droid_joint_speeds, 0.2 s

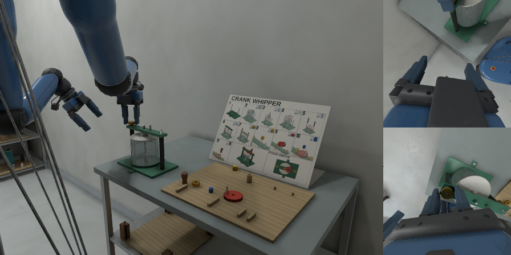R joints -45 40 60 0 -101 -167, 490 195 174, 0 0 -100, 53 -85 0, 37. L joints 42 -12 124 34 -99 -99, 393 328 173, 50 -30 -81, -83 -44 -35, 94. Torso joints 785. Base. Camera -197 -710 453, 74 62 -27, 65 -76 0

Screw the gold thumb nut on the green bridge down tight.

[0.00, 0.00, 0.00, 0.00, 0.00, 0.00, 1.00, 0.00, 0.00, 0.00, 0.00, 0.00, 0.00, 0.00, 0.000, 0.000, 0.000, 0.00]
